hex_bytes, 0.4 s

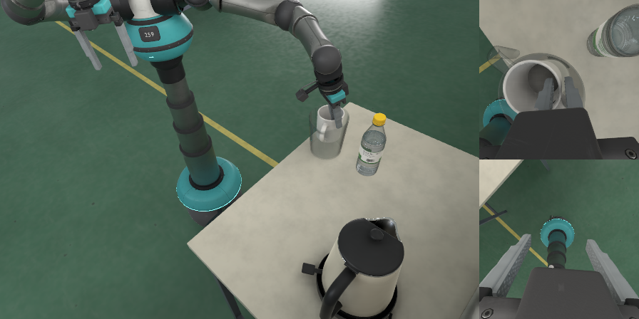R -345 359 667, 0 100 0, -100 0 3, 80. L 207 660 711, 21 97 6, 28 0 -96, 15. Camera 800, -10 74 67, 99 13 0

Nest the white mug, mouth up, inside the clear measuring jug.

80080080080080080000088677746B7FB8097FF440
